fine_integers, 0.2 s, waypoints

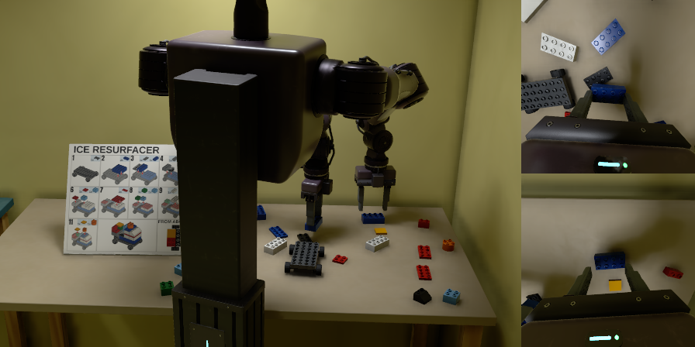R 601 -151 53, -1 0 -100, 44 -90 -1, 61. L 433 -26 69, 0 0 -100, 100 2 0, 57. Base. Camera -1173 -545 852, 86 36 -36, 39 -92 0
60084,-15102,5349,-30565,-7032,88,6091,43264,-2572,6897,-21992,-22427,-70,5676,0,0,0

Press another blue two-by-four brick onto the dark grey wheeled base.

60547,-15238,5336,-30599,-7016,14,6091,38404,-4056,7609,-20861,-23468,-49,4359,2,0,0
